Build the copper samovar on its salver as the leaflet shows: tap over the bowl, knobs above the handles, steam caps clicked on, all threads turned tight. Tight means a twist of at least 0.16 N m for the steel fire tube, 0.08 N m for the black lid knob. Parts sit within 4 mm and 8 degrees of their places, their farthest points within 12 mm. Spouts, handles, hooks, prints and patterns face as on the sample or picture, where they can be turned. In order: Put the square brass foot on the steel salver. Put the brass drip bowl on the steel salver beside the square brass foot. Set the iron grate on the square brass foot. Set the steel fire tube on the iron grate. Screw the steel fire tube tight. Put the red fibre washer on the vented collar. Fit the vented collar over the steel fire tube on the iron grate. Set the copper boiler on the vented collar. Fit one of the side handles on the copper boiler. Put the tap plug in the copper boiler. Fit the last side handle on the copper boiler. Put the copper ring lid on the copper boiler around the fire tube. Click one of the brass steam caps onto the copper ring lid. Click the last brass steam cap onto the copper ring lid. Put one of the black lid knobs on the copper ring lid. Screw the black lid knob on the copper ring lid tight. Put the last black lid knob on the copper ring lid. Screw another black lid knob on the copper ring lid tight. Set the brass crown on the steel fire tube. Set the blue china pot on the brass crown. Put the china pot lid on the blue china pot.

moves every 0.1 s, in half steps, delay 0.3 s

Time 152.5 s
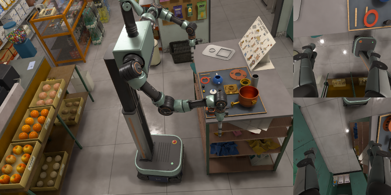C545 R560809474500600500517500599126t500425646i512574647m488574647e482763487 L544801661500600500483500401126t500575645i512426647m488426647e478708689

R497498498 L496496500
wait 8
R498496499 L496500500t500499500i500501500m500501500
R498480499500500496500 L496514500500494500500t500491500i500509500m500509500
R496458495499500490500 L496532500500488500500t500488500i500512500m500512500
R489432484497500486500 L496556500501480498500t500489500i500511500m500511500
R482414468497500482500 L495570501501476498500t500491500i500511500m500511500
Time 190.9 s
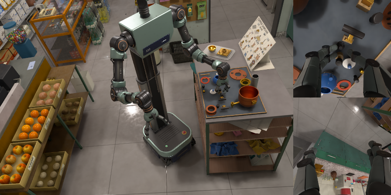C545 R465781459518596476581500559126t500425646i512574647m488574647e406760524 L585836570500600499405500468024t500521646i512480647m488480647e537771633

L502498504
L501498505
hold
L501500503
hold
hold
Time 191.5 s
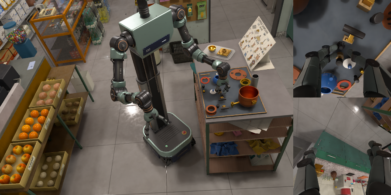C545 R465781459518596476581500559126t500425646i512574647m488574647e406760524 L586836570500600499405500468024t500521646i512480647m488480647e537771633

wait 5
L497498501
hold
hold
hold
L499514502
L497528501503500499500
L497532501
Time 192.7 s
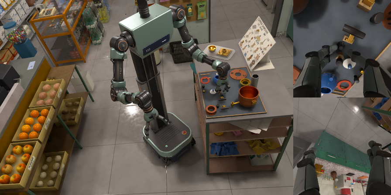C545 R465781459518596476581500559126t500425646i512574647m488574647e406760524 L586836570500600499405500468024t500521646i512480647m488480647e537771633

L497526501
L499516502
hold
hold
hold
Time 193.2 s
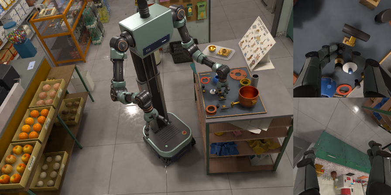C545 R465781459518596476581500559126t500425646i512574647m488574647e406760524 L585842570500600501405500468024t500521646i512480647m488480647e536771631

Lt500495500i500505500m500505500
hold
Lt500495500i500506500m500505500
Lt500495500i500506500m500506500
Lt500495500i500506500m500505500
Lt500495500i500506500m500506500
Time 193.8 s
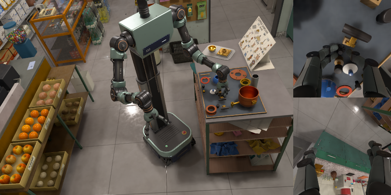C545 R465781459518596476581500559126t500425646i512574647m488574647e406760524 L585843570500600501405500468018t500518646i512483647m488483647e536771631

Lt500495500i500506500m500506500
Lt500495500i500506500m500506500
Lt500499499i500503499m500501499
Lt500497498i500503498m500503498
hold
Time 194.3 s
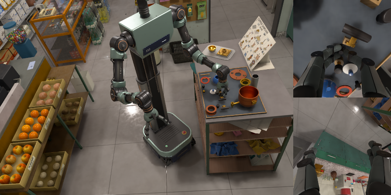C545 R465781459518596476581500559126t500425646i512574647m488574647e406760524 L585843570500600501405500468005t500512646i512490647m488489647e536771631

Lt500495499i500503499m500504499
hold
hold
hold
L499480502
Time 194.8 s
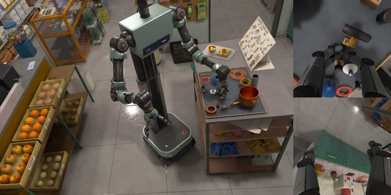C545 R465781459518596476581500559126t500425646i512574647m488574647e406760524 L585843570500600501405500468001t500510645i512493646m488491647e536771631

L502460501499498502500
L512438503499492502500
L524426507499484502500
L536432533499478502500
L543450564499476502500
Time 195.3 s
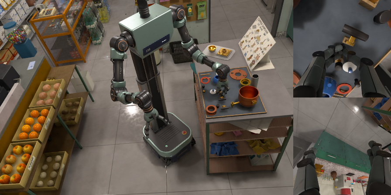C545 R465781459518596476581500559126t500425646i512574647m488574647e406760524 L586839570500600500405500468000t500510646i512493647m488492647e537771632

L547470596501474503500
L546486612500474504500
L543496618500476504500
L542500619501476503500
L539504617501476503500
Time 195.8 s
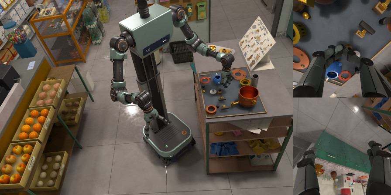C545 R465782458518596477581500559126t500425646i512574647m488574647e406760524 L595825582499600500413499450000t500510646i512493647m488492647e548767646

L537506621501476503500
L532508620501476503500
L532510620501476503500
L532510620501476503500
L532510620501476503500
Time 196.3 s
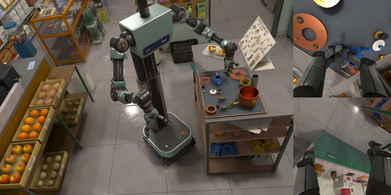C545 R465781459518596476581500559126t500425646i512574647m488574647e406760524 L605826613496600499426496432000t500510646i512493647m488492647e561748675

L531510622503476502500
L531508622503476502500
L528508620502476501500
L528506620502476501500
L525504621502476501500
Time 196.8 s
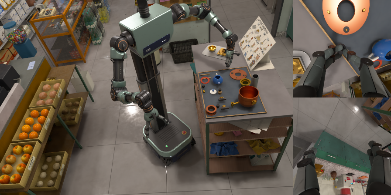C545 R465781459518596476581500559126t500425646i512574647m488574647e406760524 L614829645493600499443496418000t500510646i512493647m488492647e570724689

L522500621502476501500
L517494623503474499500
L510492623502474497500
L500492615502474492500
L490494609503474490500
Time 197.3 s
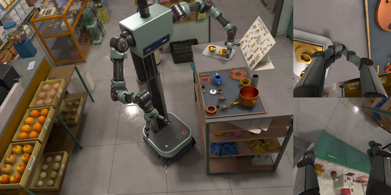C545 R465781459518596476581500559126t500425646i512574647m488574647e406760524 L621831673492600499461496408000t500510646i512493647m488492647e572715691

L487504579503478490500
L486514550502484492500
L491514523
L495506509501498498500
hold
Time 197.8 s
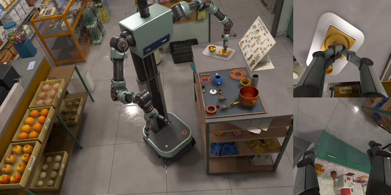C545 R465781459517596476581500559126t500425646i512574647m488574647e406760524 L622830704497600500483499401000t500510646i512493647m488492647e569713694

hold
L497498501
hold
hold
hold
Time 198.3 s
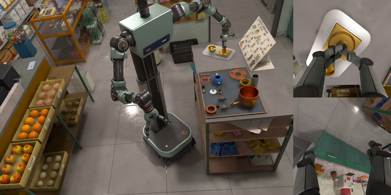C545 R466781459517596476581500559126t500425646i512574647m488574647e406760524 L621833708500600500488500401000t500510646i512493647m488492647e567716695

hold
L496496500
hold
L496496500
L497498498498498499500
hold
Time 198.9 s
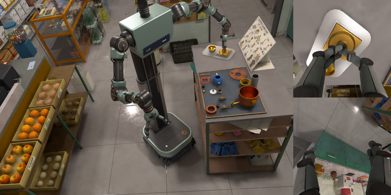C545 R465781459517596476581500559126t500425646i512574647m488574647e406760524 L621833708500600500488500401000t500510646i512493647m488492647e567716695

hold
hold
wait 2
L499504502
L496512502
L497514501
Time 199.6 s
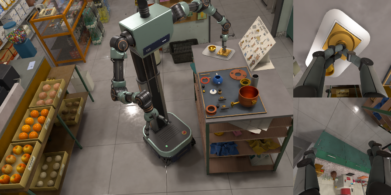C545 R465781459517596476581500559126t500425646i512574647m488574647e406760524 L620833708500600500489500401000t500510646i512493647m488492647e567716695

L497512501
L497510501
L495508501502500501500
L497504501
hold
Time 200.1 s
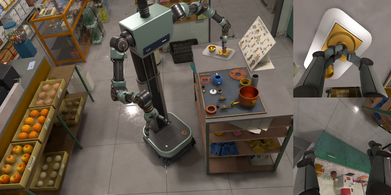C545 R465781459517596476581500559126t500425646i512574647m488574647e406760524 L620836708500600500489500401000t500510646i512493647m488492647e565721695

hold
hold
Lt500498499i500501499m500502499
L497496501t500503499i500496499m500497499
Lt500508500i500490500m500491500
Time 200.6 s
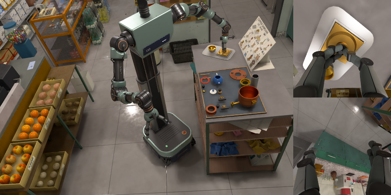C545 R465781459517596476581500559126t500425646i512574647m488574647e406760524 L620837708500600500489500401000t500510646i512493647m488492647e565724694

Lt500510500i500488500m500490500
Li500490500m500491500
Li500495500m500495500
Lm500498500
hold
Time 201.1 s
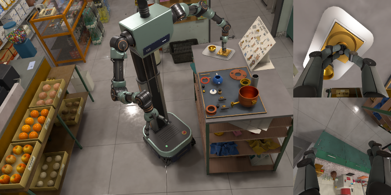C545 R465781459517596476581500559126t500425646i512574647m488574647e406760524 L620837708500600500489500401013t500516646i512486647m488485647e565723694

L497494501t500504500i500496500m500496500
L499476502t500512500i500488500m500488500
L502458497t500520500i500480500m500480500
L514454473498496503500t500518500i500481500m500482500
L524460445499490506500
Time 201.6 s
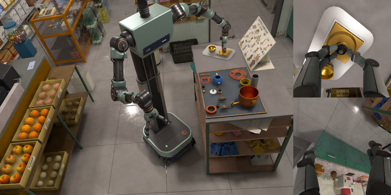C545 R465781459517596476581500559126t500425646i512574647m488574647e406761524 L620837708500600500489500401026t500522646i512480646m488479647e565723694

L534472413500486507500i500494500
L538480392500486507500
L535480381500486504500
L527476378501484503500
L518470378500484500500
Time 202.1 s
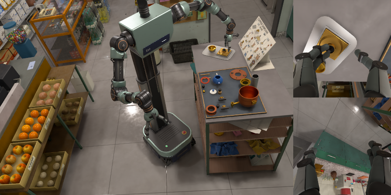C545 R465781459517596476581500559126t500425646i512574647m488574647e406760524 L626828695495600500496500400065t500541646i512459647m488460647e572712692

L512468381501486498500
L510462380501486498500
L508460379499486497500
L508458379499486497500
L506460382499484497500
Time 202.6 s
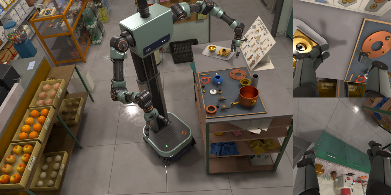C545 R465781459517596476581500559126t500425646i512574647m488574647e406760524 L633821663494600500509501400065t500542646i512459647m488460647e575716687

L506458378499484497500
L506458378501486498500
L505458379501486498500
L506458382500486496500
L506458382500486496500
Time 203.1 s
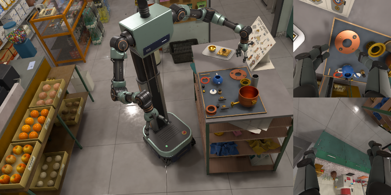C545 R465781459517596476581500559126t500425646i512574647m488574647e406760524 L637810631496600500523501403065t500542646i512459647m488460647e576729678

L508458379499486497500
L507462380499486497500
L508466379499486497500
L506478382499484497500
L506486389499486497500
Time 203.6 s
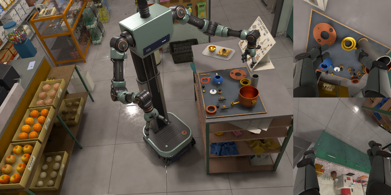C545 R465781459517596476581500559126t500425646i512574647m488574647e406760524 L640800599498600500535501406065t500542646i512459647m488460647e577744651

L503496418501490498500
L503500445501492498500
L499504474
L500502493499498497500
L499500502
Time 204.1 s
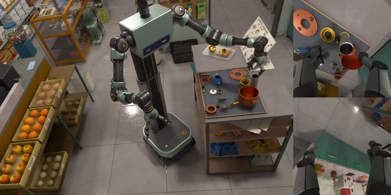C545 R465782458517596477581500559126t500425646i512574647m488574647e406760524 L642797571499600500546501411065t500542646i512459647m488460647e578743620

hold
L497498501
hold
L497500501
L496510502
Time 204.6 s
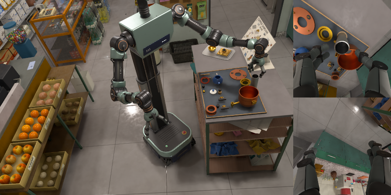C545 R465781459517596476581500559126t500425646i512574647m488574647e405760524 L643797569500600500548500412065t500542646i512459647m488460647e578742616

L497524505499500502500
L498538503
L497542501
L497538501
L498526503
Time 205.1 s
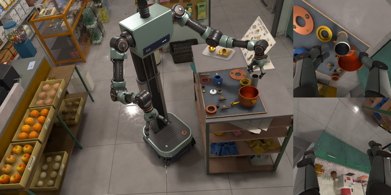C545 R465781459518596476581500559126t500425646i512574647m488574647e405760524 L642801569500600500548500412065t500542646i512459647m488460647e577742616

L498512503
hold
hold
hold
hold
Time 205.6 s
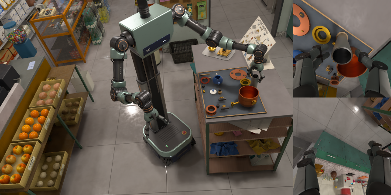C545 R465781459518596476581500559126t500425646i512574647m488574647e405760524 L642809569500600500548500412065t500542646i512459647m488460647e577742614

hold
L499498502
hold
L498498503
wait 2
Lt500495500i500505500m500505500
hold
Lt500495500i500505500m500505500
Lt500495500i500505500m500505500
Lt500495500i500505500m500505500
Lt500495500i500505500m500505500
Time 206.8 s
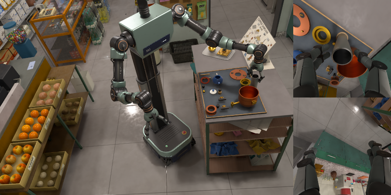C545 R465781459518596476581500559126t500425646i512574647m488574647e405760524 L642809569500600500548500412062t500540646i512461647m488461647e577742614

Lt500494500i500505500m500505500
Lt500494500i500505500m500505500
Lt500494500i500505500m500506500
Lt500499500i500505500m500501500
Lt500494498i500504499m500504499
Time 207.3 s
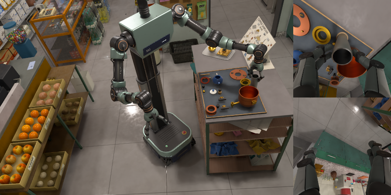C545 R465781459518596476581500559126t500425646i512574647m488574647e405760524 L643809569500600500548500412046t500532646i512469647m488469647e577742614

Lt500484495i500510497m500511497
Lt500475491i500516495m500518495
Lt500473490i500519494m500520494
Lm500520494
Li500519494m500521494
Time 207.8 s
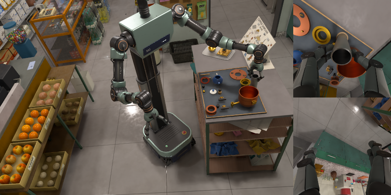C545 R465781459518596476581500559126t500425646i512574647m488574647e405760524 L643809569500600500548500412040t500529646i512472647m488471647e577742614

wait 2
L496484502
L496472502
L499464502
L500460504
L501450510500498500500
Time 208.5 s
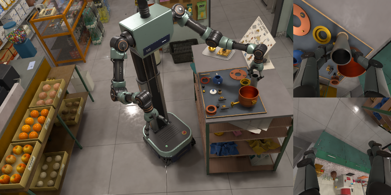C545 R465781459517596476581500559126t500425646i512574647m488574647e405760524 L642808569500600500547500412039t500528645i512472646m488471647e577742614

L505442522
L513442548500496500500
L517450571500494500500
L516464573500494500500
L511480556500496500500
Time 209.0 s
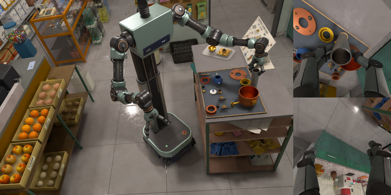C545 R465781459517596476581500559126t500425646i512574647m488574647e405760524 L644796572500600500548500413039t500528645i512472646m488471647e578742618

L503490530
hold
L497496498
hold
hold
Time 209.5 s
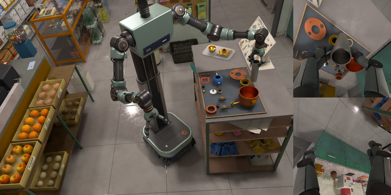C545 R465781459517596476581500559126t500425646i512574647m488574647e405760524 L647790586500600500552500414039t500528645i512472646m488471647e581741630

hold
L497496505
hold
hold
hold
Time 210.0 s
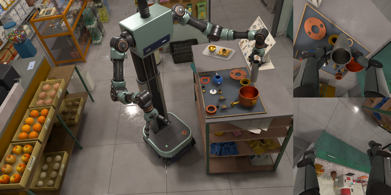C545 R465781459517596476581500559126t500425646i512574647m488574647e405760524 L647790585500600500552500414039t500528645i512472646m488471647e581741630

B499500503
B498500514
B495500529
B493500543
B491500554
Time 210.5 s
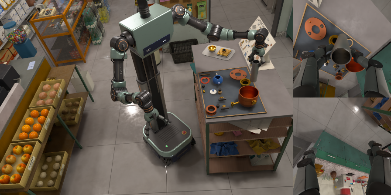C545 R466782459518596477580500560126t500425646i512574647m488574647e406760524 L647790586500600500552500415039t500528645i512472646m488472647e581741631

B489500565
B488500572
L496496502 B487500575
B488500574
B488500570
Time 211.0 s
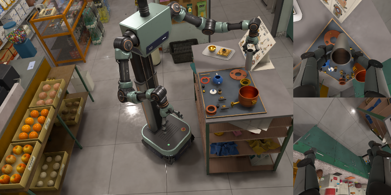C545 R489781465521596480570500572126t500425646i512574647m488574647e419760520 L647790620500600500565500424039t500528645i512472646m488472647e575741654

B490500563
B491500555
B493500542
B495500528
B498500513
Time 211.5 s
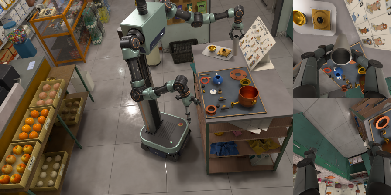C545 R523781483526596486549500587126t500425646i512574647m488574647e441760518 L635790674500600500583500444039t500528645i512472646m488472647e557741687

hold
hold
hold
hold
hold
